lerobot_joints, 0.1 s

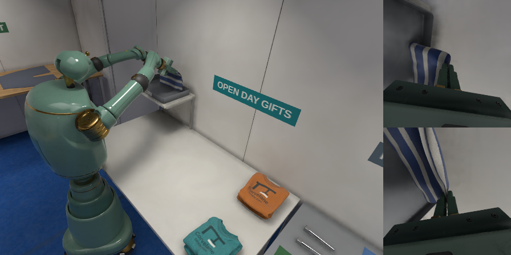R joints 119 -11 -107 41 -127 69 -47, 724 44 459, 84 0 -54, 54 0 84, 5. L joints 106 34 -79 78 74 -78 -18, 720 217 462, 85 1 -52, 52 2 85, 3. Torso joints 351. Base. Camera -166 -1104 997, 57 60 -56, 75 -66 5
{"right_j1.pos": 118.8, "right_j2.pos": -10.7, "right_j3.pos": -107.1, "right_j4.pos": 40.9, "right_j5.pos": -127.0, "right_j6.pos": 69.1, "right_j7.pos": -47.0, "right_grip.pos": 4, "left_j1.pos": 105.6, "left_j2.pos": 33.5, "left_j3.pos": -78.5, "left_j4.pos": 77.7, "left_j5.pos": 74.3, "left_j6.pos": -78.4, "left_j7.pos": -18.2, "left_grip.pos": 3, "t1.pos": 351.3, "forward.pos": 0.0, "left.pos": 0.0, "turn_left.pos": 0.0}

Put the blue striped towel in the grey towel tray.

{"right_j1.pos": 118.2, "right_j2.pos": -9.6, "right_j3.pos": -107.6, "right_j4.pos": 43.3, "right_j5.pos": -127.9, "right_j6.pos": 68.3, "right_j7.pos": -45.0, "right_grip.pos": 4, "left_j1.pos": 105.0, "left_j2.pos": 33.8, "left_j3.pos": -78.9, "left_j4.pos": 78.5, "left_j5.pos": 74.1, "left_j6.pos": -79.0, "left_j7.pos": -16.9, "left_grip.pos": 0, "t1.pos": 351.3, "forward.pos": 0.0, "left.pos": 0.0, "turn_left.pos": 0.0}
